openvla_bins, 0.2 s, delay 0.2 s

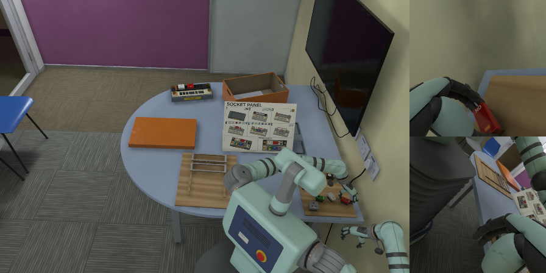R 633 454 1416, -2 73 68, -75 -46 47, 53, tips 13 6 105, 20 72 105, 5 72 106. L 731 327 1691, -1 73 68, -82 -40 41, 40, tips 13 -11 104, 20 -64 105, 5 -64 105. Base. Camera 1419, 2 -73 -68

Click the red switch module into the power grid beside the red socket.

128 128 128 128 128 128 169 128 128 128 128 128 128 128 128 128 128 107 108 128 128 128 73 128 127 127 129 130 127 128 130 127 128 128 128
